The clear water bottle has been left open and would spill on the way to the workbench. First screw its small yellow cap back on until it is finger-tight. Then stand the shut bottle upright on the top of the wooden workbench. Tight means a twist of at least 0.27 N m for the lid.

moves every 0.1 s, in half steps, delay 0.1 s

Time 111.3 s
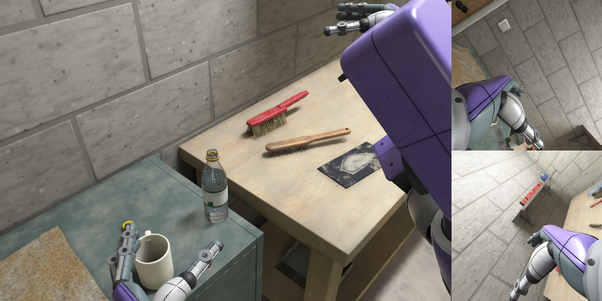C537 R549555418409509541541500591096t515488623i521606624m504606625r487607622e632562428 L481595330528489595596495472096t515512623i521394624m504394625r487393622e532659253

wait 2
R500500506497500500500
R500500514493500501500
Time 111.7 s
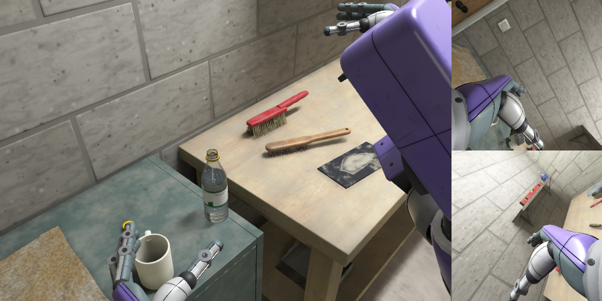C537 R549555418409509541541501591096t515488623i521606624m504606625r487607622e632562428 L481595330528489595596495472096t515512623i521394624m504394625r487393622e532659253

R498500524489498500500
R495502532483498500500e501522524
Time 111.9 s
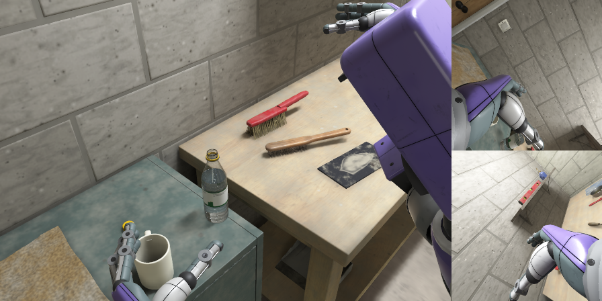C537 R549555420409510540541504591096t515488623i521606624m504606625r487607622e632563429 L481595330528489595596495472096t515512623i521394624m504394625r487393622e532659253

R494506542479498501500e501528527
R492508549476496501500e497536537
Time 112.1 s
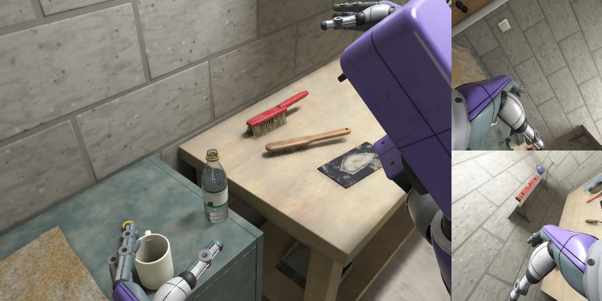C537 R549556424409513538540510591096t515488623i521606624m504606625r487607622e632566432 L481595330528489595596495472096t515512623i521394624m504394625r487393622e532659253

R488512556475496500500e491542542
R482518565469494500500e485548548
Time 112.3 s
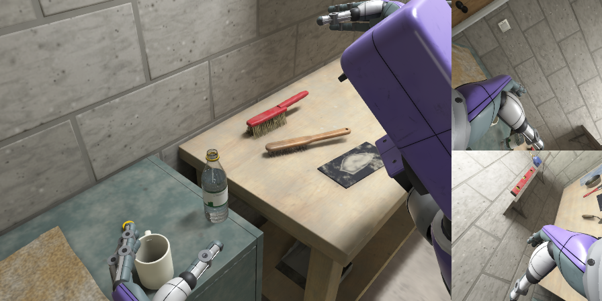C537 R548557430408517535538519591096t515488623i521606624m504606625r487607622e631570436 L481595330528489595596495472096t515512623i521394624m504394625r487393622e532659253

R475526569467492498500e480554551
R467534575466490497500e473558552
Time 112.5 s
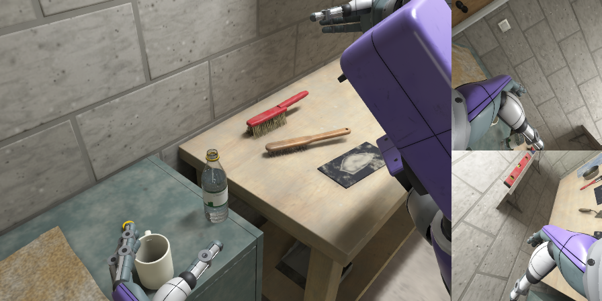C537 R545559437407521530535530589096t515488623i521606624m504606625r487607622e630575441 L481595330528489595596495472096t515512623i521394624m504394625r487393622e531659253

R457544573465488495500e464562552
R445554567463486494500e454562550
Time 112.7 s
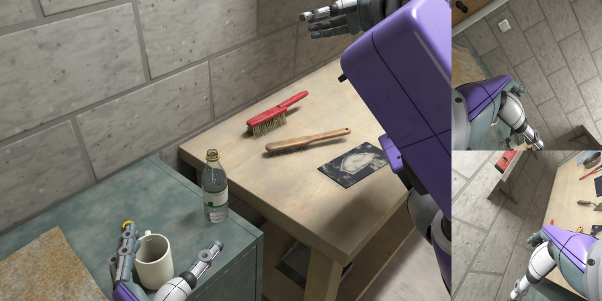C537 R541564445406526523532541585096t515488623i521606624m504606625r487607622e626582447 L481595330528489595596495472096t515512623i521394624m504394625r487393622e532659253

R433566563463482491500
R419576554465480490500
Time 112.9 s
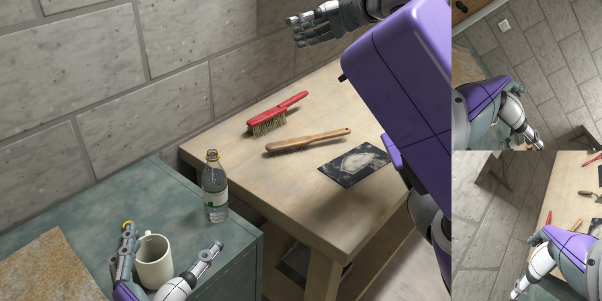C537 R534570452406531512528552580096t515488623i521606624m504606625r487607622e621589453 L481595330528489595596495472096t515512623i521394624m504394625r487393622e531659253

R405582540469476488500e420564539
R394586523473474484500e409558533
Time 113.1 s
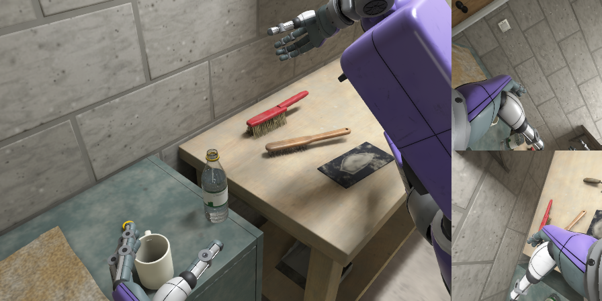C537 R525579457407536500523562575096t515488623i521606624m504606625r487607622e614596458 L481595330528489595596495472096t515512623i521394624m504394625r487393622e532659253

R381594504476472481500e396552526
R379594484482470481500
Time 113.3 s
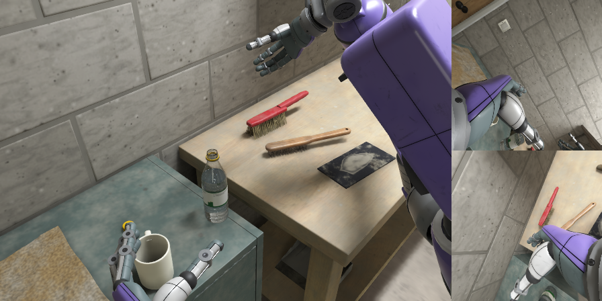C537 R513589458410541486520568571096t515488623i521606624m504606625r487607622e604603462 L481595330528489595596495472096t515512623i521394624m504394625r487393622e532659253

R373592462487468481500e390538504 Le499500501
R375588446495468480500e387528496
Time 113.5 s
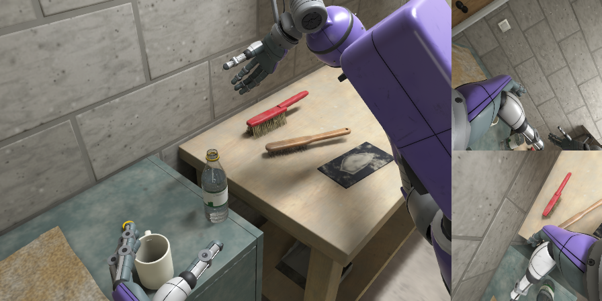C537 R502597456414545475517570569096t515488623i521606624m504606625r487607622e593608463 L481595330528489595596495472096t515512623i521394624m504394625r487393622e532659253

R378582429502466479500e384514484
R384582415507464479500e386502475
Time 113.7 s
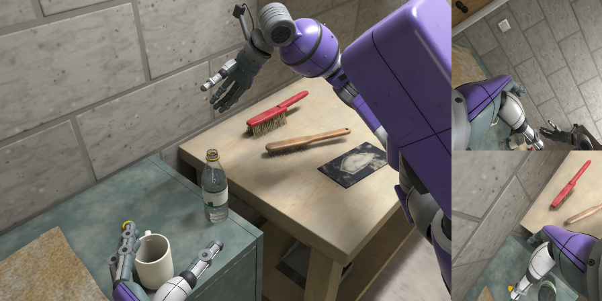C537 R489607450422550463513571569096t515488623i521606624m504606625r487607622e580611463 L481595330528489595596495472096t515512623i521394624m504394625r487393622e532659253

R394570411514466480500e394494466
R405564408520466480500e397486458
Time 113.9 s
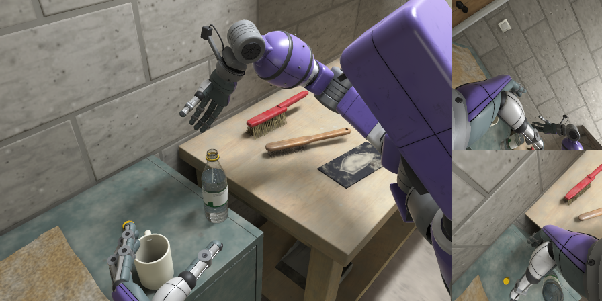C537 R473619438435560453508567574096t515488623i521606624m504606625r487607622e568612460 L481595330528489595596495472096t515512623i521394624m504394625r487393622e532659253

R418554413524468482500e409476452
R427546420530472485500e416466448
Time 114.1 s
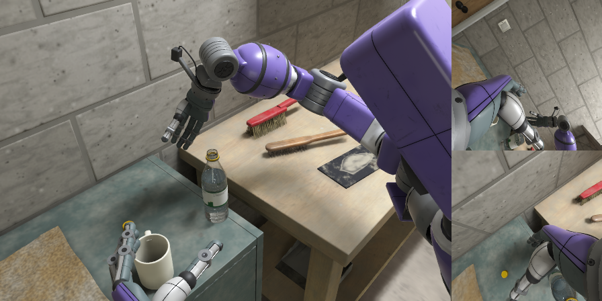C537 R464626428446568450503560580096t515488623i521606624m504606625r487607622e556610455 L481595330528489595596495472096t515512623i521394624m504394625r487393622e532659253

R437536427534474486500e424462443 Le499502501
R446526439535476491500e434464441
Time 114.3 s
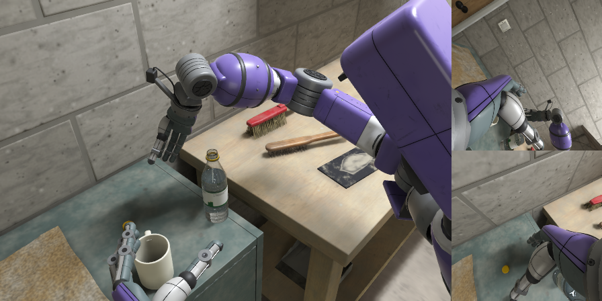C537 R457631419456577454498550586096t515488623i521606624m504606625r487607622e546607449 L481595330528489595596495472096t515512623i521394624m504394625r487393622e532659253

R450518448537478492500e443458439
R457510461538480493500e454458441
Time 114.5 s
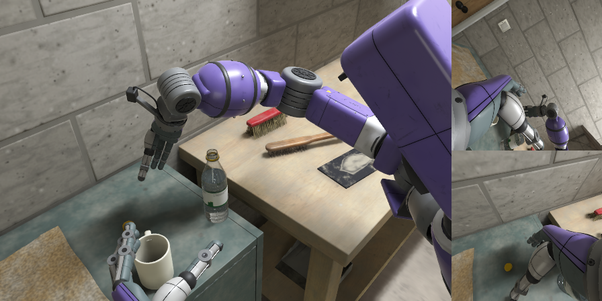C537 R451634413463584461491538592096t515488623i521606624m504606625r487607622e539603442 L481595330528489595596495472096t515512623i521394624m504394625r487393622e532659253

R464500471538484496500e461460443
R468492478537486498500e470460446
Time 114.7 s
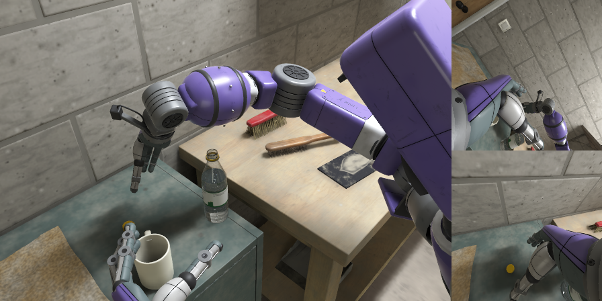C537 R447635410467590472485525596096t515488623i521606624m504606625r487607622e533598436 L481595330528489595596495472096t515512623i521394624m504394625r487393622e532659253

R472488486534488498500e477464450
R475482491530492499500e481470455
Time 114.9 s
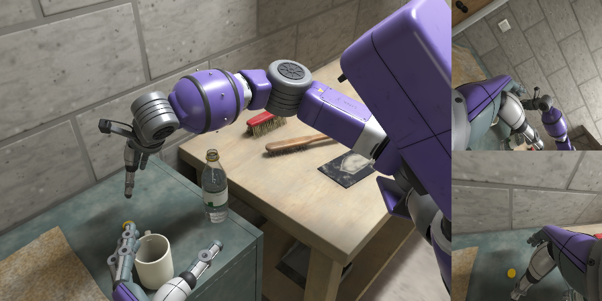C537 R444634408469593480481514597096t515488623i521606624m504606625r487607622e530594429 L481595330528489595596495472096t515512623i521394624m504394625r487393622e531659253

R480480494527494502500e485474462
R484480496523494500500e492476469
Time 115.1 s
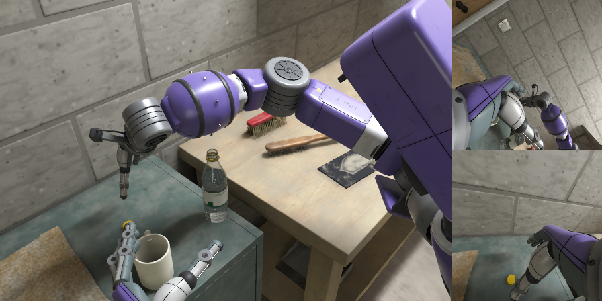C537 R441632407470595492477501597096t515488623i521606624m504606625r487607622e527590424 L481595330528489595596495472096t515512623i521394624m504394625r487393622e531659253

R487482498518496502500e492482474
R492488500513498502500e495490483
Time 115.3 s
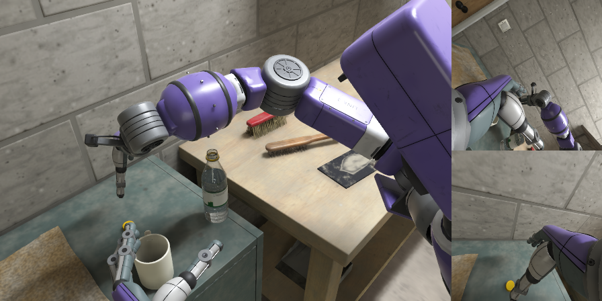C537 R439630407470595500475493597096t515488623i521606624m504606625r487607622e526587421 L481595330528489595596495472096t515512623i521394624m504394625r487393622e531659253

R494494500508498500500e499494490
hold
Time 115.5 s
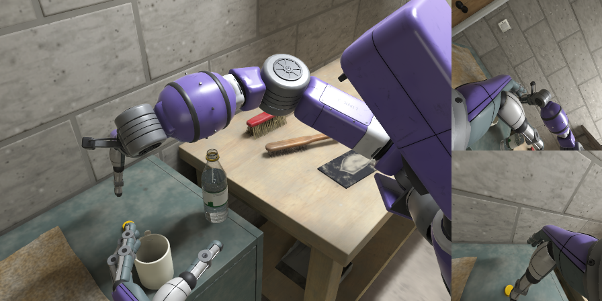C537 R438629408470595503475488596096t515488623i521606624m504606625r487607622e526586419 L481595330528489595596495472096t515512623i521394624m504394625r487393622e532659253

hold
hold
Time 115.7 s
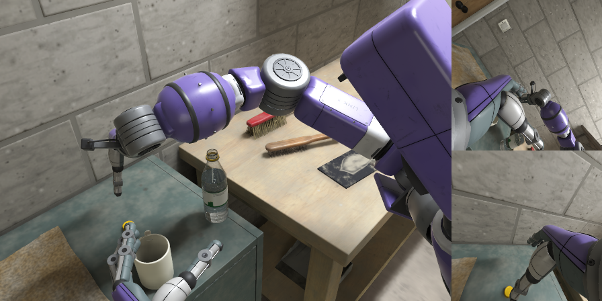C537 R438628408470595504474487596096t515488623i521606624m504606625r487607622e526586418 L481595330528489595596495472096t515512623i521394624m504394625r487393622e531659253

R500512500499500496500t500504501i500496501m500496500r500496500
R499526499499500493500t500510501i500490501m500490500r500490500
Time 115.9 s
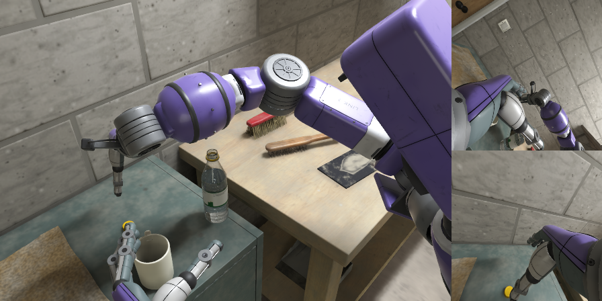C537 R438629408470595504474488596096t515488623i521606624m504606625r487607622e526586418 L481595330528489595596495472096t515512623i521394624m504394625r487393622e532659253

R496540499499500490500t500511501i500488501m500488500r500488500
R494552497499500487500t500512500i500488500m500488500r500488500
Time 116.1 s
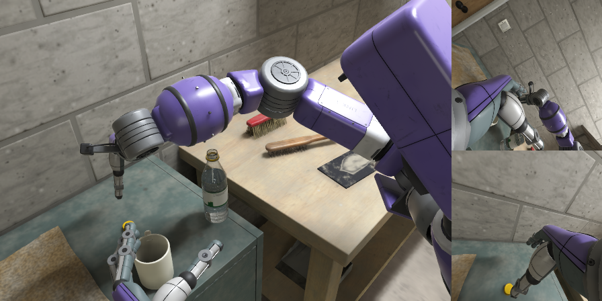C537 R438632407473596504474489596089t515495624i521598626m504600625r488600622e525587417 L481595330528489595596495472096t515512623i521394624m504394625r487393622e532659253

R496556496497500486500t500512500i500489500m500488500r500488500
R496556496497500486500t500512500i500489500m500488500r500488500
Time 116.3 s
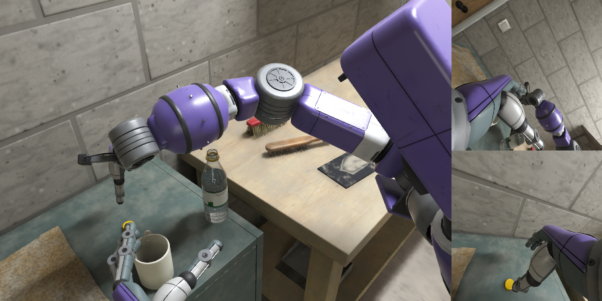C537 R438638407478598503473491596075t515501624i521591625m504593625r488593622e523590416 L481595330528489595596495472096t515512623i521394624m504394625r487393622e532659253

R494556497497500486500t500513500i500488500m500488500r500488500
R494556497497500486500t500506500i500498500m500499500r500495500
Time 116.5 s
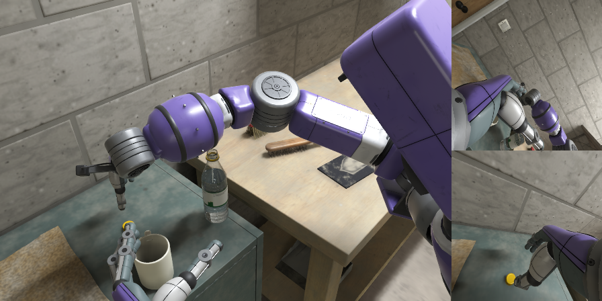C537 R437645407484599502473494596061t515509624i521584626m504585625r488585622e521593414 L481595330528489595596495472096t515512623i521394624m504394625r487393622e532659253

R496554499499500487500t501519498i500491499m500496499r500496500
R496554499500500486500t500501500i500497500m500496500r500497500
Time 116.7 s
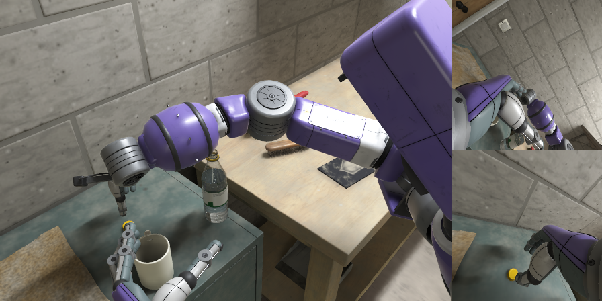C537 R437651406489599501473496596053t515514624i521581626m504582625r488581622e519596411 L481595330528489595596495472096t515512623i521394624m504394625r487393622e532659253

R497558497499500487500t500507499i500494499m500495499
R497556497499500490500t499494500i500501500m500497500
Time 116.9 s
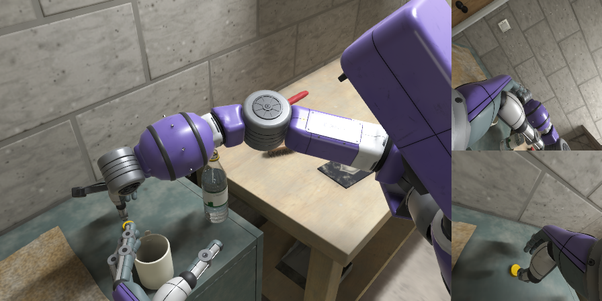C537 R437657406495600501472498596042t515521624i521576625m504579625r488579622e518600408 L481595330528489595596495472096t515512623i521394624m504394625r487393622e532659253

R496548499499500493500t500497500
R497538500499500496500
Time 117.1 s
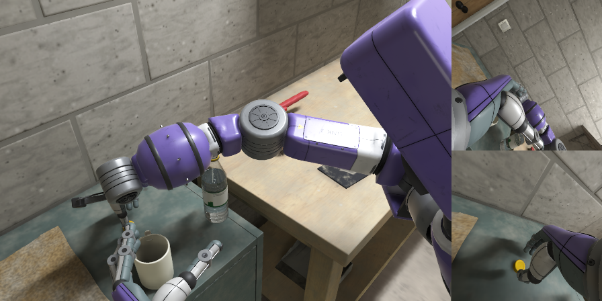C537 R437663406498600500472499596043t515519624i521576625m504578625r488578622e516604406 L481595330528489595596495472096t515512623i521394624m504394625r487393622e532659253

R500528500500500497500
R500520500
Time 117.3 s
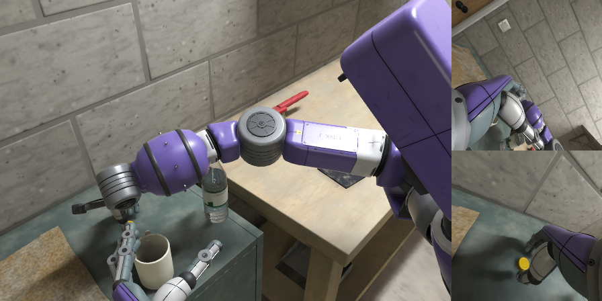C537 R436666406500600500472500596045t515517624i521577625m504577625r488578622e515607404 L481595330528489595596495472096t515512623i521394624m504394625r487393622e532659253

R500512500
hold
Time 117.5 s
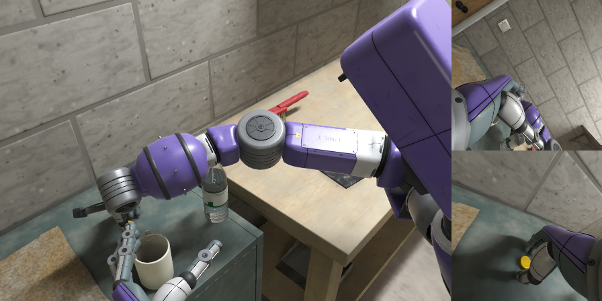C537 R436669406500600500472500596045t515517624i521577625m504577625r488578622e515608404 L481595330528489595596495472096t515512623i521394624m504394625r487393622e532659253

R500502500
hold
Rt500499501
Ri500500501
Rt500502501i500498501m500498501r500497500 Lt500498501i500502501m500503500r500503500
R501502499500498500500t500505500i500495500m500496500r500495500 Lt500492501i500508501m500508500r500509500
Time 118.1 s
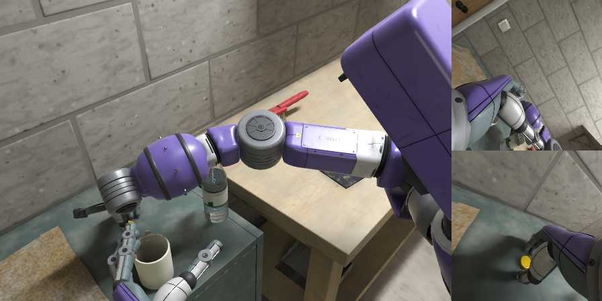C537 R436669406500600500472500596045t515517624i521577625m504577625r488578622e515608404 L481595330528489595596495472096t515512623i521394624m504394625r487393622e532659253

R500504497500496500500t500506500i500494500r500495500 Lt500494501i500507501m500501500r500506500
R499504499500494500500i500493500m500495500r500495500 Lt500493502i500504501m500503500r500507500
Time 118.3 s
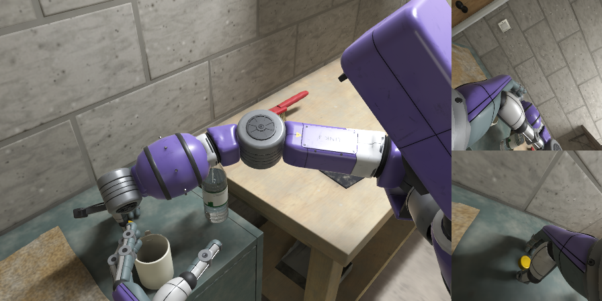C537 R437669406500600500472500596043t515518625i521576626m504576625r488575622e515608404 L481595330528489595596495472096t515509624i521397625m504397625r488397622e532659253

R499504501500494500500t500506500i500494500m500495501r500495500 Lt500498500i500501500m500502500r500502500
R500504503500496500500i500493499m500496500r500495500 Lt500496500i500504500m500505500r500505500
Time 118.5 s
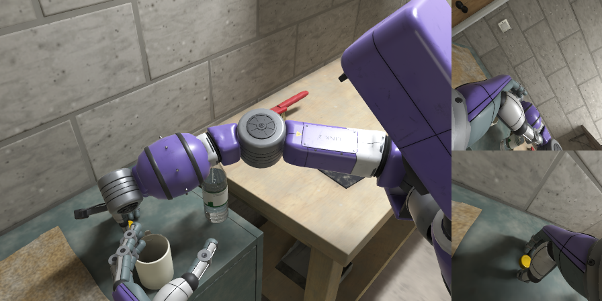C537 R436669405500600500470500595037t515520625i521572626m504573625r488572622e515608405 L481595330528489595596495472091t515505625i521401626m504398625r488401622e532659253

R500504500500496500500t500506500i500493500m500495500r500495500 L499502504t500498499i500503499m500505500r500503500
R500504500501494499500t499507500i500494500m500494500r500495500 L500510520499500501500t500498500i500503500m500505500
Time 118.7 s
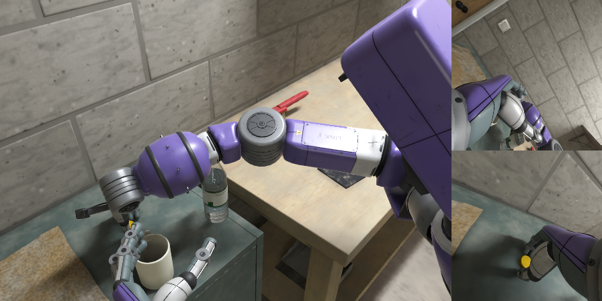C537 R436669405500600500468500595032t516522625i521569626m504570626r488569622e516608406 L481595330528489595596495472086t515503625i521403626m504401625r488403622e532659253

R500502503501494499500t499507499i500495500m500495500r500495500 L502520542497500503500t500495500i500502500m500502500
R501490504500494500500t499508499i500494500m500495500r500495500 L502532571493498504500t500499500i500501500m500502500
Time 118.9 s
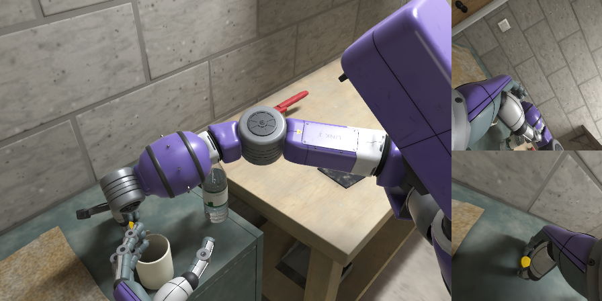C537 R436668405500600500466500594027t516524625i521565626m504567625r488566622e516607406 L481596331528489595596495472082t515502624i521405625m504404625r488405622e531659254

R500474503500490500500t500504499i500498500m500499500r500493500 L503542589491498506500t500496500i500503500
R500452500500484500500t501509498i500495499m500497499r500495500 L507544596493498507500t500502500i500499500
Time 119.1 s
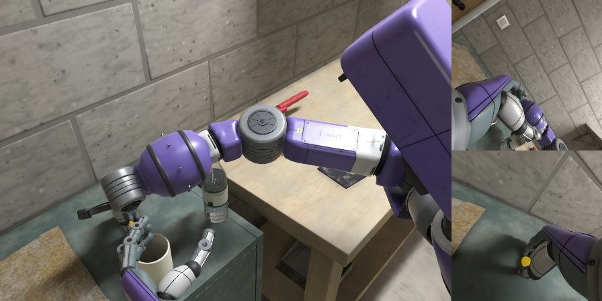C537 R437668405500600500465500594024t515526625i521564626m504565626r488564622e516607407 L481598336528491596596496472079t515499625i521406626m504405625r488405622e531661257

R500436500500482500500t502515496i500493497m500496498 L506544595491498506500
R501420501500476500500t502517495i499491496m500495497 L505546596491496506500
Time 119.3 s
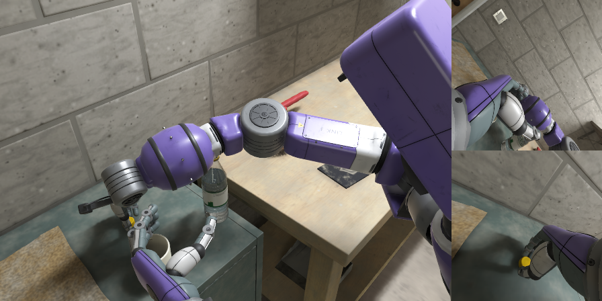C537 R436663405500600500459500591023t515526625i521563626m504565626r488559622e517604410 L482604349527495596596498473077t515498625i521407625m504405625r488405622e530663262

R503410500500472500500m500494498 L503544595491496506500
R514406503500468500500i499490497m500493498r500499500 L506546598491498506500e496520568
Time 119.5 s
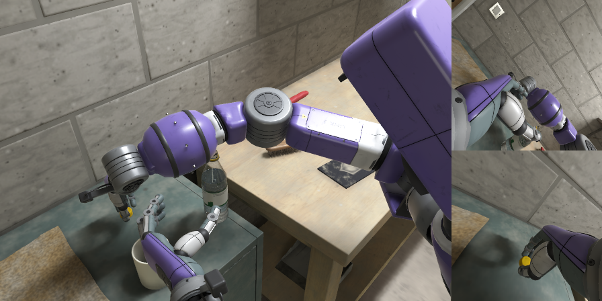C537 R437655406500600500451500587021t516528624i521563626m504565626r488558622e519599412 L482609360526499597597499474080t515500625i521406626m504406625r488405622e528664268

R527414505500466500500 L506544595491498506500e498516566
R542426506500466500500t500515496 L506544595491496506500e491500545
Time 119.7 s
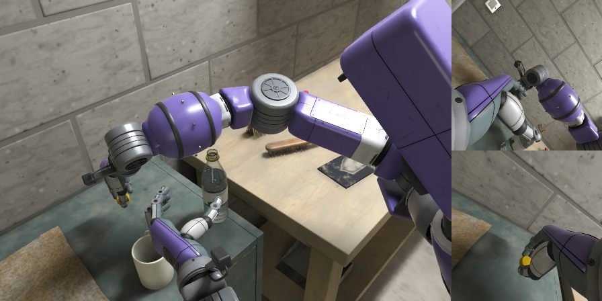C537 R437646406500600500443500582021t516529624i521563625m504566626r488558622e522593417 L482613368525502597597500475080t515501625i521406626m504406625r488405622e528666275

R555436508500466500500 L505548593493498507500e484488530
R562442509499466499500 L508562582494498506500e498502533
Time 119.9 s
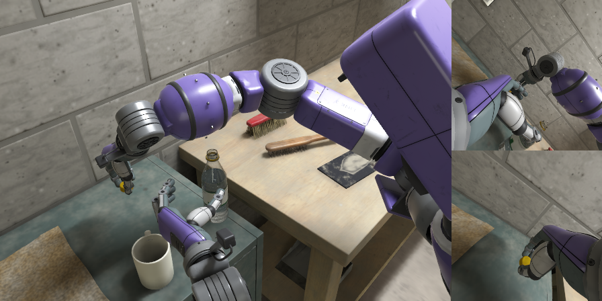C537 R442636406499600500431499572020t516528624i521563625m503565626r488557622e527589423 L483620382524506597597502476080t515501625i521406626m504406625r488405622e527666281

R565446509499466499500 L509574567496498501500
R568446509499466499500 L509576550
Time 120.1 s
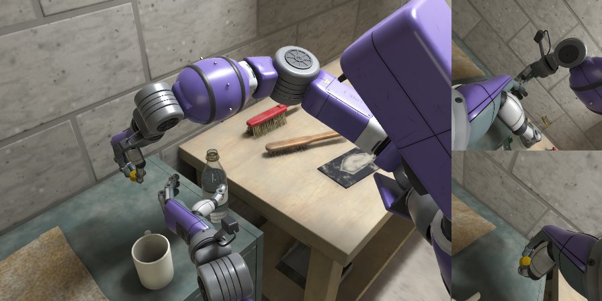C537 R449629407499600500422500562021t516528624i521563625m503565626r488557622e534586431 L484626391524509597597504476080t515501625i521406626m504406625r488405622e526666284

R568450509500466497500 L510566533499500501500
R572452511501468499500e556510552 L507552518
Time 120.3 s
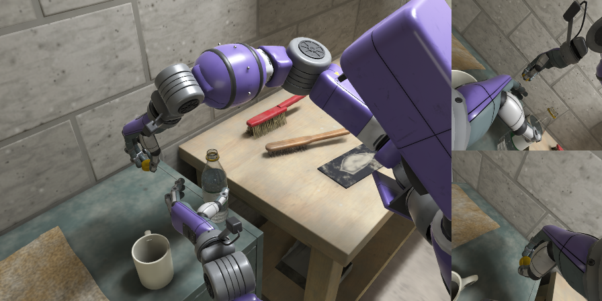C537 R457623408499600500414500551021t516528624i521562625m503565626r488557622e541585438 L485635397523510597597503476080t515501625i521406626m504406625r488405622e529669287

R578456511499468499500e553526552 L503536511
R586468514499468499500e557538553 L501522507
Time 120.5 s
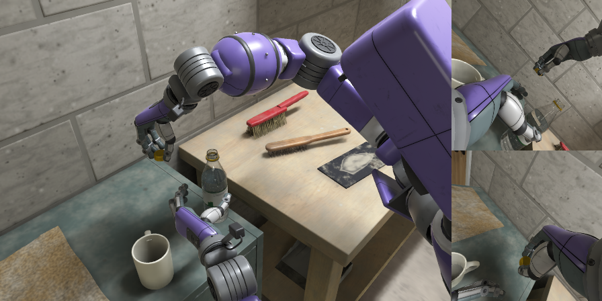C537 R464618409499600500408499540021t516528624i521562625m503565626r488557622e547585443 L486641399523510597597504476080t515501625i521406626m504406625r488405622e531671288

R588482515499472499500e556538546
R582494512500478497500
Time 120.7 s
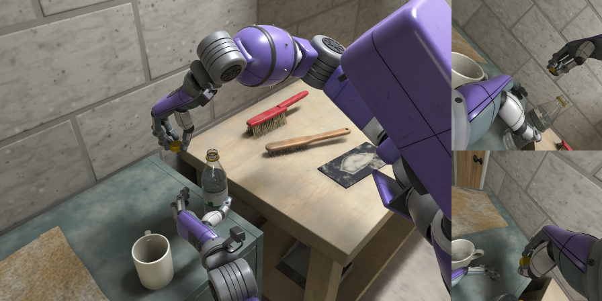C537 R474614411499600500404499528021t516528624i521562625m503565626r488557622e554589449 L486643400523511597597504476080t515501625i521406626m504406625r488405622e532672289

R569504511500484497500
R544514508499490499500
